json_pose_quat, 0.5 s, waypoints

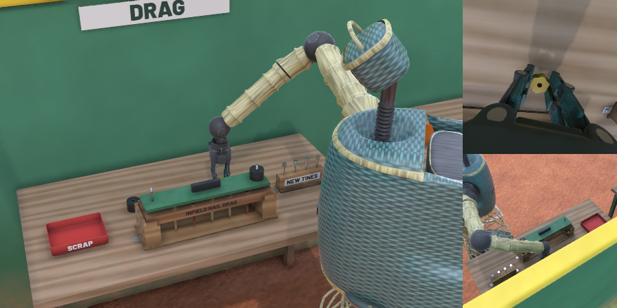R 663 -483 813, -1 1 -100, -89 -46 0, 31. Camera 27 1431 2116, 25 -82 -51, -96 -29 0
{"arm": {"position": [0.663, -0.483, 0.813], "rotation": [0.000, -0.854, 0.520, 0.005], "gripper": 0.031}}

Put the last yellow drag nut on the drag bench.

{"arm": {"position": [0.661, -0.482, 0.782], "rotation": [0.000, -0.838, 0.546, 0.001], "gripper": 0.048}}
